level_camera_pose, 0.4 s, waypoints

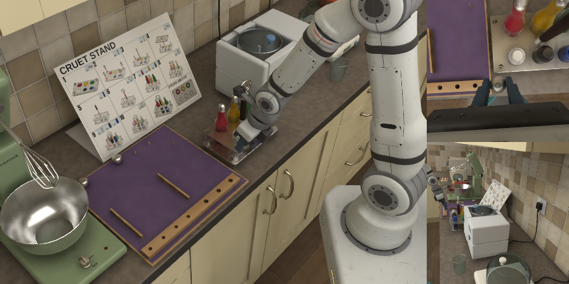R 96 903 904, -25 94 22, 66 -1 75, 29. Base. Camera 1011, 1 70 71, 100 -1 0
R524726476475594522566499575029 B500500500

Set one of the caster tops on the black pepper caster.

R528721487470594515543500590019
